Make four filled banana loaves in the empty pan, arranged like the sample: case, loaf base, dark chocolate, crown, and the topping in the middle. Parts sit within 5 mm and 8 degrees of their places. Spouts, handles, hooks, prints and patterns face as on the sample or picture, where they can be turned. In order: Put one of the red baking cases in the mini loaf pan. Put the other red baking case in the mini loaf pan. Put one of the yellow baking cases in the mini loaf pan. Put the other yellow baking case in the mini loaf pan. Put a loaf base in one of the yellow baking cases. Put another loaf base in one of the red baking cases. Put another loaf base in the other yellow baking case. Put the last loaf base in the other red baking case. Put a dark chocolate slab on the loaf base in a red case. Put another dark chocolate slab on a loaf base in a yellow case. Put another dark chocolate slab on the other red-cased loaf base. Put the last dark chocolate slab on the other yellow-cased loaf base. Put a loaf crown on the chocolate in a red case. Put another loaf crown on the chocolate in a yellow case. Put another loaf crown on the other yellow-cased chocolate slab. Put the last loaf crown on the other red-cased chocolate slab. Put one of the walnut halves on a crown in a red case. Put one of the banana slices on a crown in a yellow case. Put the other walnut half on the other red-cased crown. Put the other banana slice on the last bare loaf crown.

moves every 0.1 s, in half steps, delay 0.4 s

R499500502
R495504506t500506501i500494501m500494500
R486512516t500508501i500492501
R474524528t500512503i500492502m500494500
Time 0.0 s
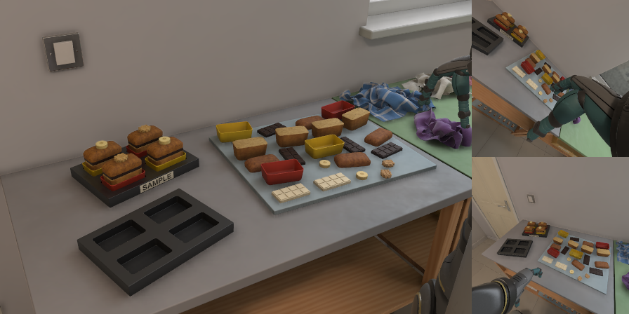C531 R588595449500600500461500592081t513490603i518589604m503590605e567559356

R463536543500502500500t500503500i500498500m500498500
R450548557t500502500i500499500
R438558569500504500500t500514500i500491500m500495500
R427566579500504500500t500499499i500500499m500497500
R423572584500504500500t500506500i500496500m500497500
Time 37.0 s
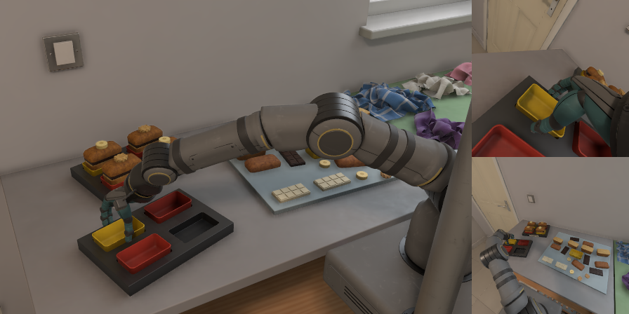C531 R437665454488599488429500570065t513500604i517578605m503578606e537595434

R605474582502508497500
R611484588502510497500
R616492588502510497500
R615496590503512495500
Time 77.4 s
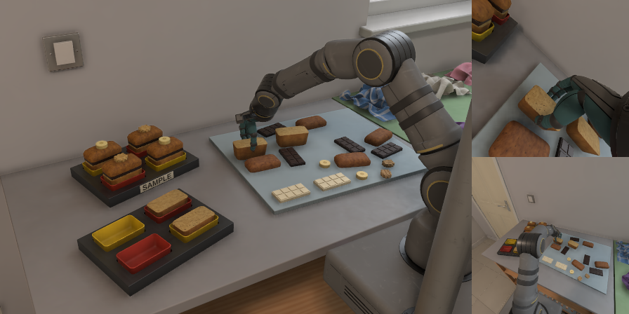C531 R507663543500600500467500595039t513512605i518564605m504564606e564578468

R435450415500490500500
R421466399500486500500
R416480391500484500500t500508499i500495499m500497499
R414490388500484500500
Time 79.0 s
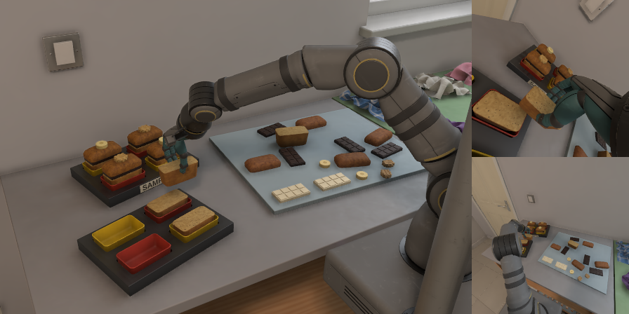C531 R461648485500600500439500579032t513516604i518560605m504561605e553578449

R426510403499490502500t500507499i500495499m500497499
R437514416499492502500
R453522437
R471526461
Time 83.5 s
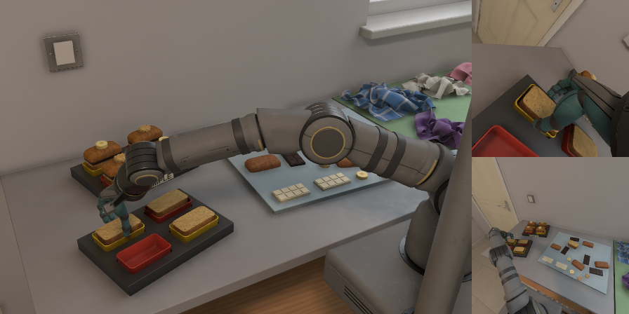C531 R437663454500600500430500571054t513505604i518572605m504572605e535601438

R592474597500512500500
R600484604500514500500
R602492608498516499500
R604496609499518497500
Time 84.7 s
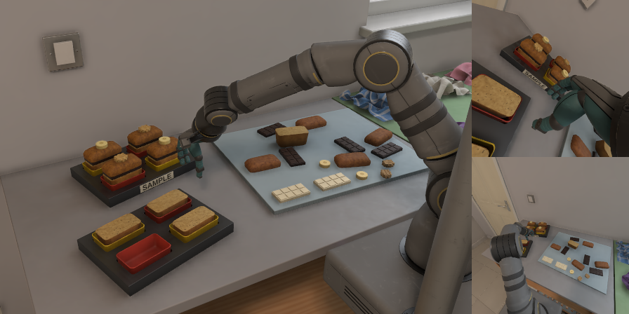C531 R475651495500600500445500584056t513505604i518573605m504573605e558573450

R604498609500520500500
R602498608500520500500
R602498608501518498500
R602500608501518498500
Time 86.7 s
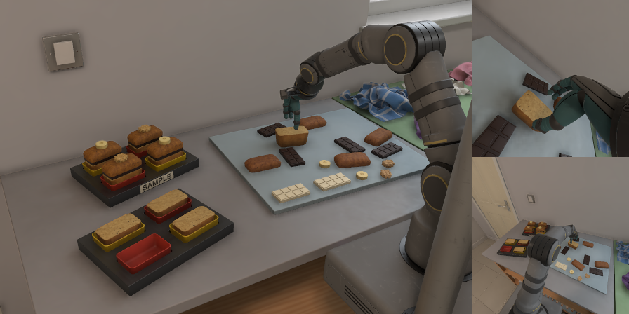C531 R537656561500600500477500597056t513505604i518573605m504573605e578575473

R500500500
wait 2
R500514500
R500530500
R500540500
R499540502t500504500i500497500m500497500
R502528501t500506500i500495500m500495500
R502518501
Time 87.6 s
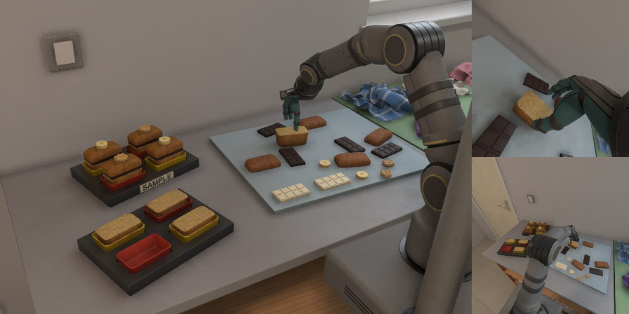C531 R537657561500600500477500597056t513505604i518573605m504573605e578575473

Rt500505500i500495500m500495500
Rt500505500i500495500m500495500
R500500500i500495500m500495500
Rt500501500i500499500m500499500
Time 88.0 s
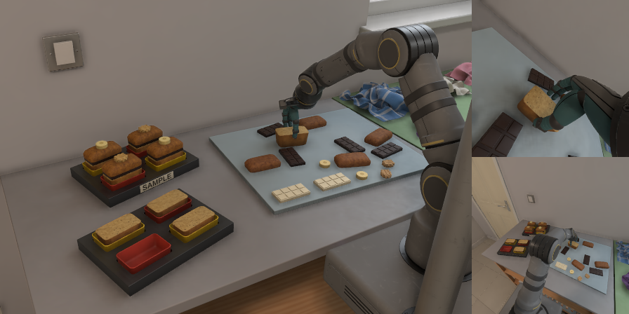C531 R536663561500600500477500597048t513509604i518569605m504569605e576577475

Rt500505500i500498500
Rt500508499i500497499m500499499
hold
Rt500508499i500495499m500496499
R502492501i500494500
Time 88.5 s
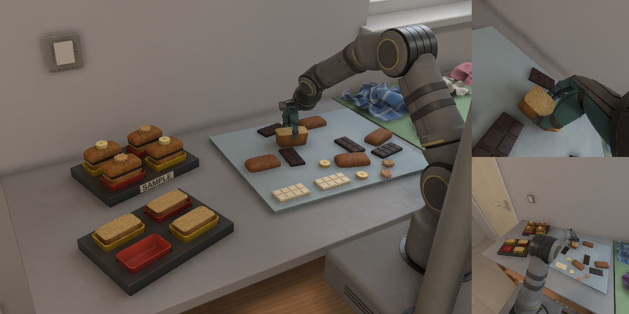C531 R536664561500600500477500597041t513512604i518566605m504567605e576578475

R502476501
R497456496
R490438485500498500500
R475432463500496500500t501507499m500497500
R458436435500492500500
R440450411500490500500
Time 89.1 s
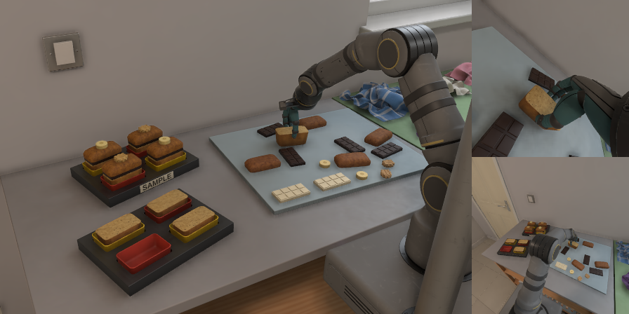C531 R536663561500600500477500597039t513513604i518565605m504565605e576577475

R428466395500488500500t501507499i499495499m500497499
R424480386500488500500e497472443
R421490383500486500500e497478448
R421494383500484500500
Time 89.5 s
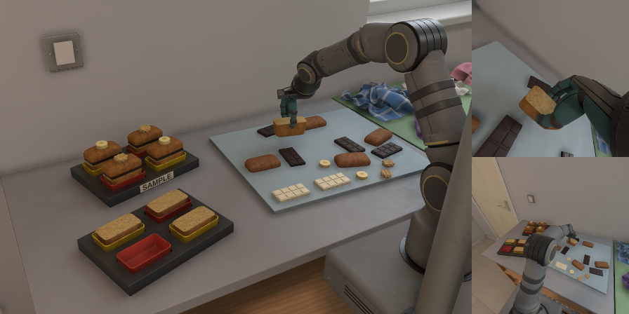C531 R532652554500600500474500597037t513515604i518564605m504564605e577571467

R421496383498482499500
R420498384498482499500
R421500383498482499500
R420500384500482500500
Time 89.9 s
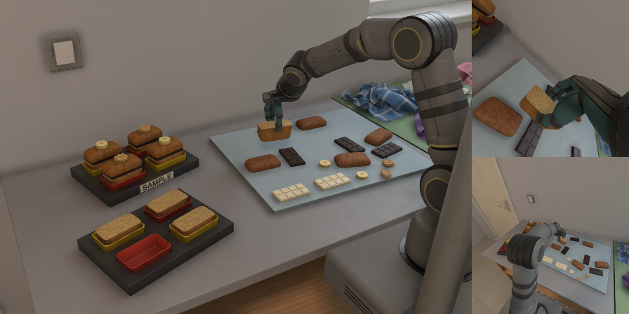C531 R519648536500600501467499595035t513516604i517563605m504563605e577567457

R420500382499482502500
R420498382499482502500
R421498383499482502500
R420498384500480500500
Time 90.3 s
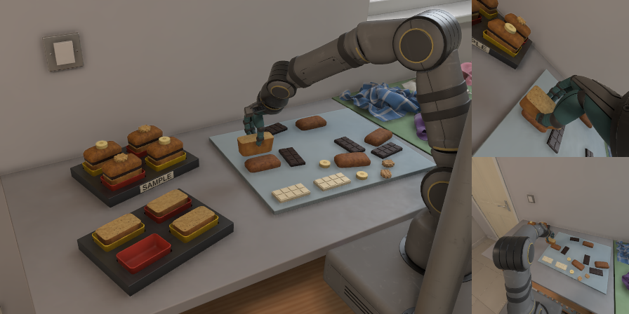C531 R506648516500600500458500591034t513516604i517562605m504563605e575565451

R420498384500480500500t499505500i500495500m500497500
R420500384498482499500
R421500383497482501500
R421498383499482502500t500507499i500495499m500497500
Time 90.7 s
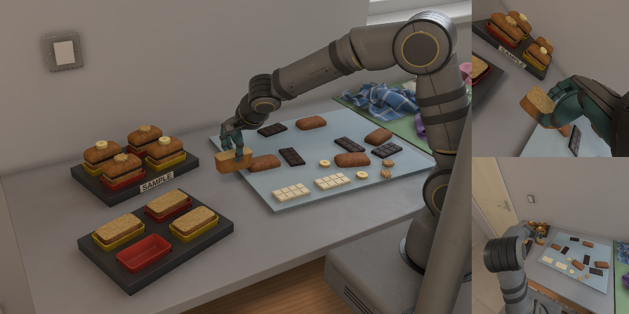C531 R493648497500600500449500586033t513517604i517562605m504563605e572565447

R421498383499484502500
R421498383500484500500
R421500383500486500500
R422502385500486500500
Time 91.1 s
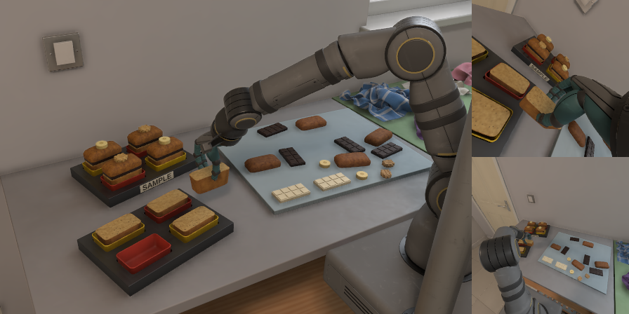C531 R480648478500600500440500580033t512516604i517561605m504562605e566568444

R425506389499488502500
R432510400499490502500
R443516413t501508499
R457522437
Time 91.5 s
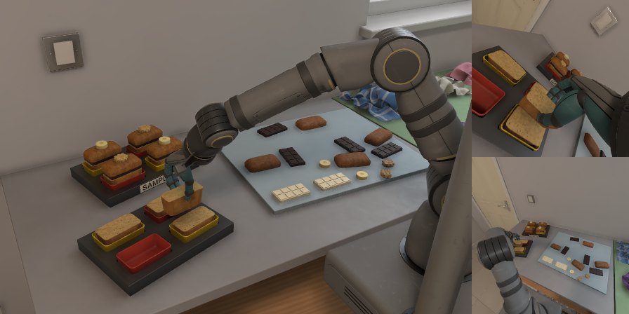C531 R468648461500600500434500575032t512517604i517561605m504561605e560571442

R475528463
R488524484500498500500
R497516496
hold
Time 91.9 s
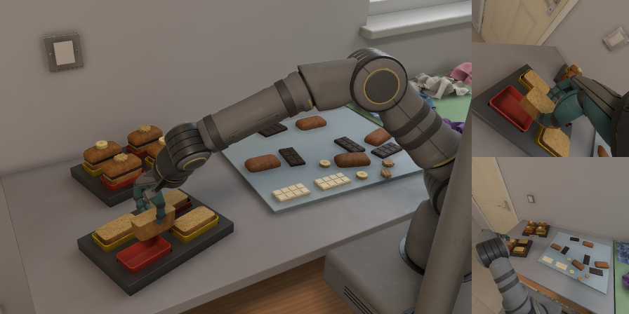C531 R455650442500600500430500571031t512517604i517561605m504561605e549579436

R502500501
hold
hold
hold
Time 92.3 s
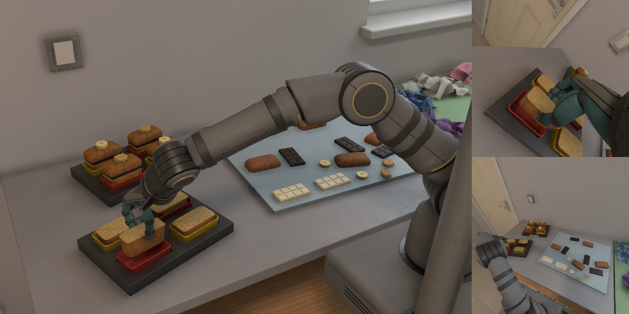C531 R453654438500600500429500571031t513517604i517561605m504561605e547582435

hold
R503496504
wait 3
R502510501
R502522501500498500500
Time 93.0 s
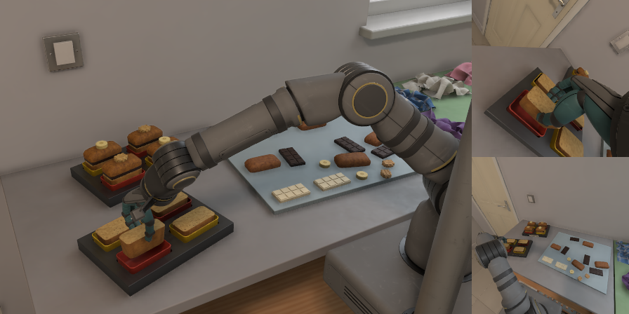C531 R453654438500600500429500570031t513517604i517561605m504561605e547582435

R502534501
R501536503500496500500
R501536503
R499532502t500505499i500497499
R500524500t500502500i500499500m500499500
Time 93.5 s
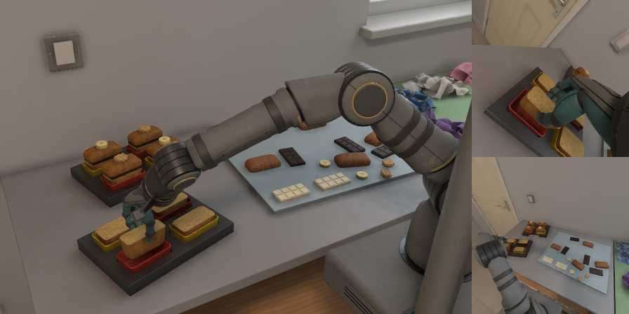C531 R453656439500600500429500570031t513517604i517561605m504561605e546582435

Rt500499500i500501500m500501500
Rt500499500i500501500m500502500
Rt500498500i500502500m500502500
Rt500498500i500502500m500503500
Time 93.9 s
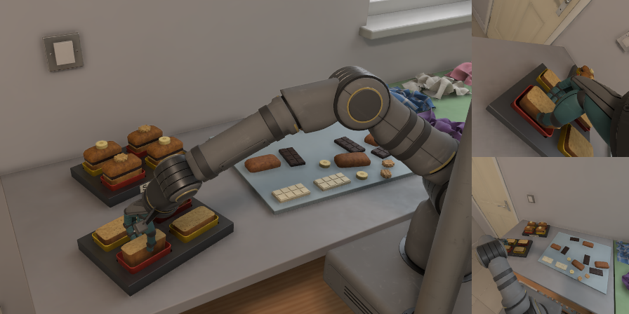C531 R453662439500600500428500569031t513517604i517561605m504561605e545584435

Rt500494500i500506500m500506500
Rt500491500i500509500m500509500
hold
hold
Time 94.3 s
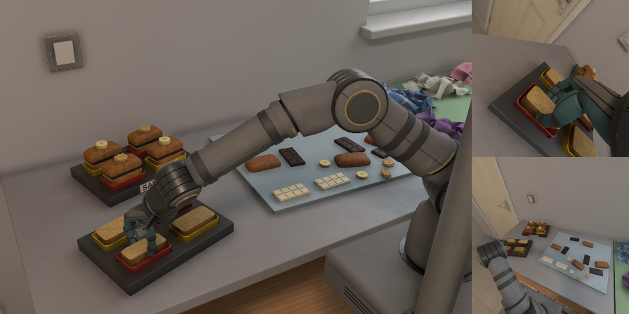C531 R453663439500600500428500569035t513515604i518563605m503563606e544584435

R501500503
hold
hold
hold
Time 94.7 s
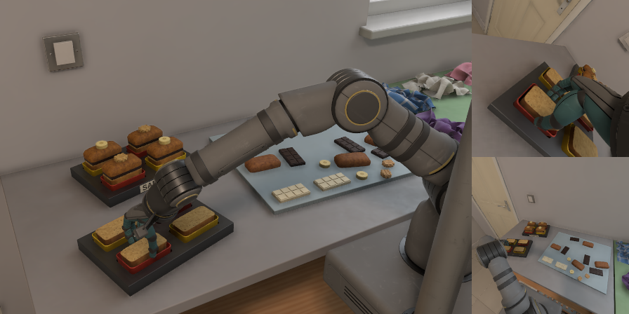C531 R453663439500600500428500569052t512507605i518571605m503572606e544584435

R502484501
R505468503t500501500i500499500
R517450514t500505500i500497500m500498500
R534442530t500502500i500499500
R560446552t500504500i500497500
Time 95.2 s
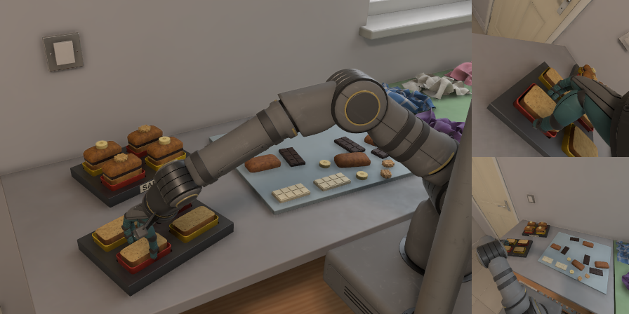C531 R453664439500600500428500569054t512506605i518572605m503573606e544584435

R582456571t500499500i500501500
R597470584500498500500
R606482594i500501500
R609490596
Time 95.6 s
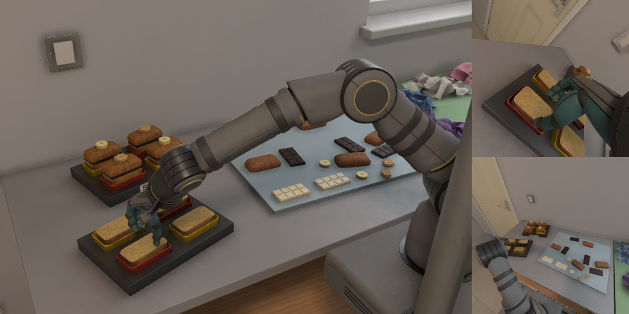C531 R457655442500600500428500569049t513509605i518570605m503571606e550578437

R611496596
R612498595
R612500595501498498500
R614500596
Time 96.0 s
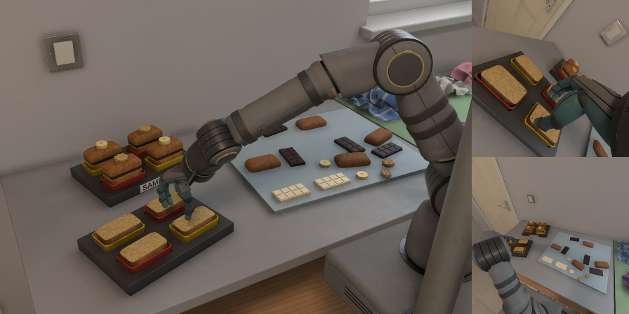C531 R473651457499600500427500569050t512508605i518571605m503571606e564568440

R613500593
R615498594500498500500
R614498591
R614498591
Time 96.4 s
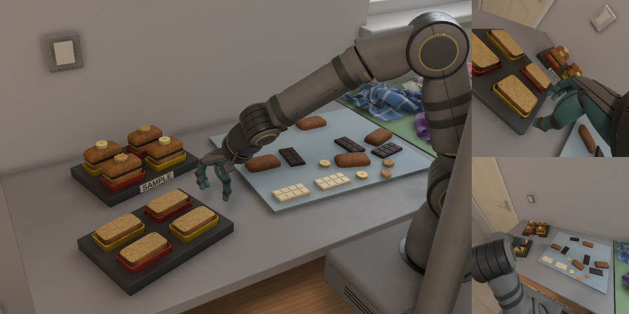C531 R491651472500600500426500568050t512508605i518571605m503571606e577563441

R614500591500498500500
R614500591
R617498590
R618498589501498498500
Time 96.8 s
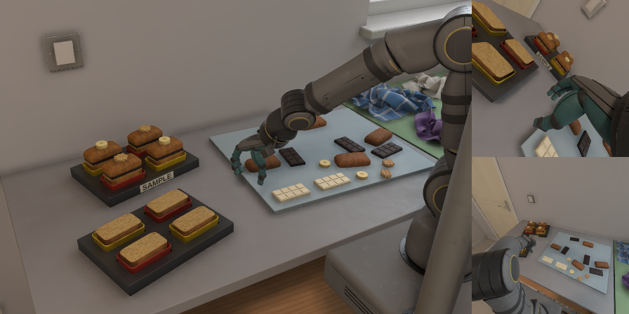C531 R510651487499600500426500567050t512508605i518571605m503571606e588560439

R619500587501496498500
R619500587
R620500585
R620500585
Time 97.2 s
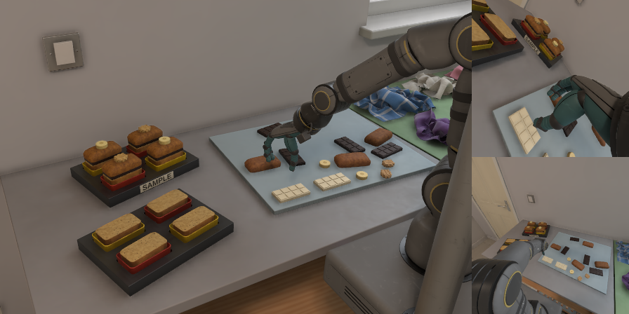C531 R529651501499600500426500567050t512508605i518571605m503571606e594560438

R621500584500498500500
R622500582500496500500
R623500580
R624500578
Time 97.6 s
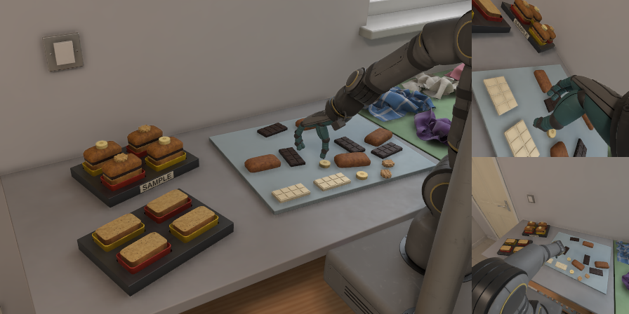C531 R548651515500600500425500566050t512508605i518571605m503571606e595560441

R623502576501498498500
R623504576
R623508576
R618516575
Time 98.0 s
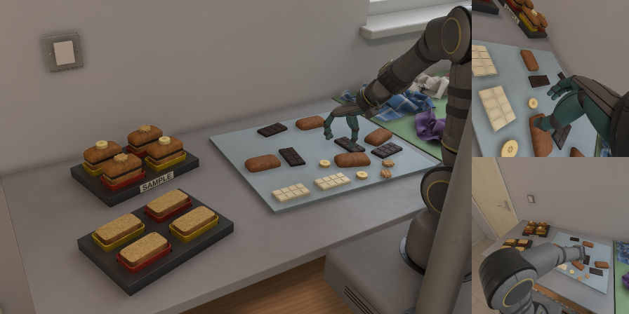C531 R565651526499600500424500565050t512508605i518571605m503571606e592561446

R612526570
R591540558500498500500
R570550544
R543550526
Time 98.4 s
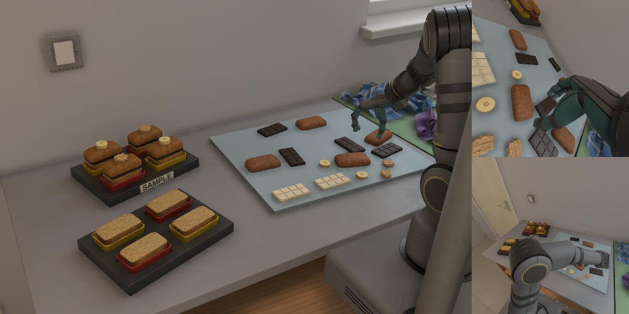C531 R588652540500600500423500564050t512508605i518571605m503571606e588566462

R523544513
R509528505
hold
hold
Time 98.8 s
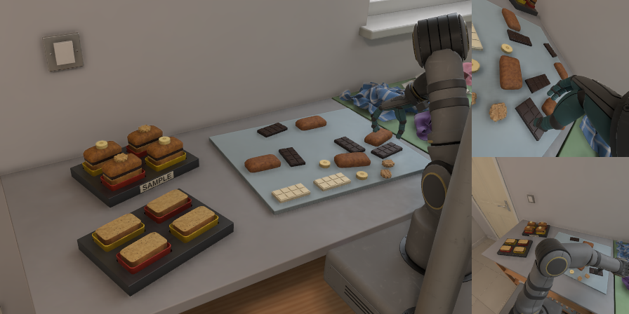C531 R600658548500600499423500563050t512508605i518571605m503571606e590572473

hold
hold
hold
hold
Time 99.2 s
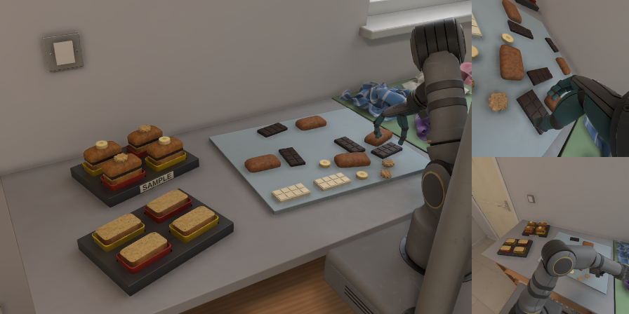C531 R602663549500600500423500563050t512508605i518571605m503571606e591576477

R500500500
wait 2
Ri500501500
Rt500496501i499505501m500490496
Rt500492501i497511501m500474483
R500500500t501488500i496515499m501469468
Rt500487498i496510498m502476465
Rt501490498i498507498
Rt500492498
Rm500499494
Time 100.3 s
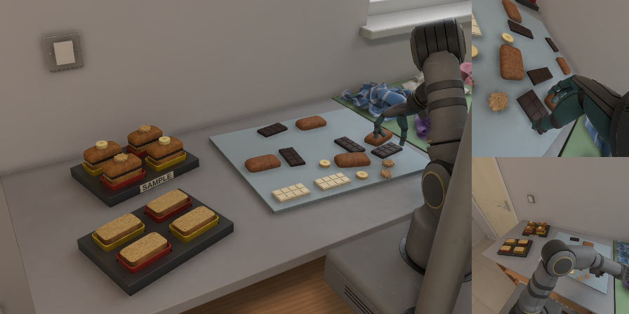C531 R602663549500600500423500563051t512501605i515582606m503547590e591575477

Rm500500496
R500502500t500510501i500495501
R500504500t500516501i500490501m500500498
R500506500t500516501i500489501
